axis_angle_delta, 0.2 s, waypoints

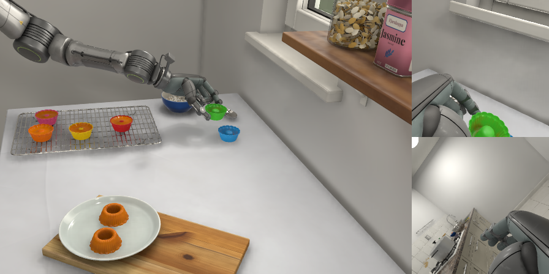R 575 -536 330, 94 35 -7, 35 -94 1, 114, tips 18 -13 147, 25 124 148, 5 125 149, -15 125 145, -33 123 122. L 697 706 78, 75 -4 -66, -9 -100 -4, 33, tips 18 -20 148, 18 -89 149, 8 -53 79, -12 -50 70, -25 -48 64. Camera 1208 -381 629, -39 79 -47, 88 46 5

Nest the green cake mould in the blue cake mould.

right position: 0.1 0.0 -0.1; rotation: 0.42 -0.84 0.35 0.1
left position: 4.4 -0.3 -1.6; rotation: 0.55 0.12 0.83 0.2; gripper: 1.8; thumb: 0.1 -0.6 -0.1; index: 0.1 0.5 -0.1; middle: 0.0 0.0 0.0; ring: 0.0 0.0 0.0; little: 0.1 0.0 0.0
